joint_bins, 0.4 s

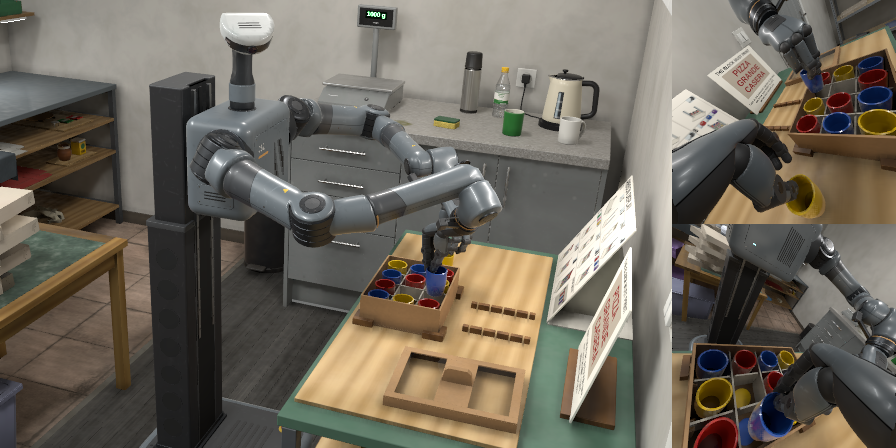R joints 68 37 -45 70 110 -107 -83, 570 -106 135, -7 -1 -100, -70 71 4, 0, tips 16 39 123, 24 51 125, 6 50 124, -13 42 56. L joints 55 67 -59 115 74 -48 16, 579 104 100, -2 -7 -100, -69 72 -4, 25, tips 17 -26 123, 25 -67 125, 6 -68 124, -13 -41 67. Torso joints 635. Base. Camera 825 -1721 878, -27 89 -37, 95 31 5

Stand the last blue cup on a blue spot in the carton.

132 124 110 111 138 130 102 0 128 128 128 128 127 127 128 128 128 128 129 128 128 128 128 128 128 128 128 65 128 128 128 128 128 128 128 128 128 128 128 128 127 128 128 128
